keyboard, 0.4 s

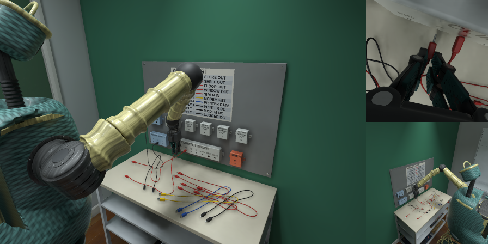R -60 639 1232, 6 99 10, 85 0 -53, 11. Camera 766, -1 34 94, 100 2 0

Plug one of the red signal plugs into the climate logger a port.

> d7 w12 x11
